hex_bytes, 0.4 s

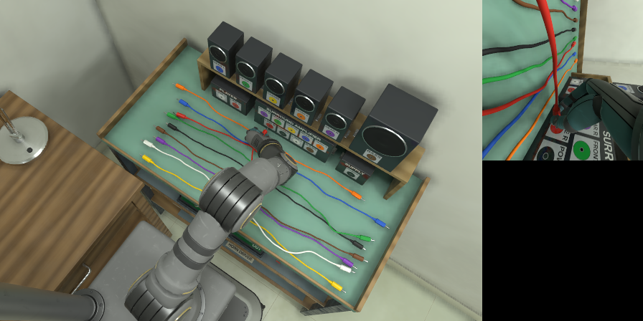R 66 1027 503, 33 73 60, -85 -5 52, 3, tips 12 28 104, 13 49 106, 6 38 54. Base. Camera 1062, 0 92 38, 100 0 0

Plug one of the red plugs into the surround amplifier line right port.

7D37EB826800800800FFF800800800800800800800800800800800800
